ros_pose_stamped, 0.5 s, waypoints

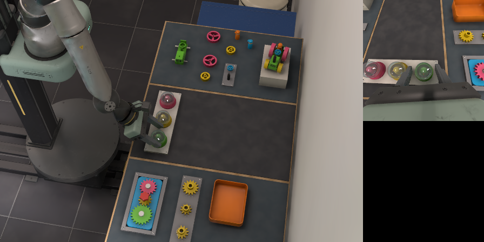R 483 -274 43, 62 6 -78, 11 -99 0, 59. Base. Camera 758 -1122 1514, -12 52 -84, 98 19 -2
pose: {position: {x: 0.4830, y: -0.2735, z: 0.0433}, orientation: {x: -0.943, y: -0.052, z: -0.329, w: 0.016}}
gripper: {position: 0.0595}
base: {forward: 0.0000, left: 0.0000, turn_left: 0.000}

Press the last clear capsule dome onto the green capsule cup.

pose: {position: {x: 0.4745, y: -0.2748, z: 0.0872}, orientation: {x: -0.943, y: -0.052, z: -0.329, w: 0.018}}
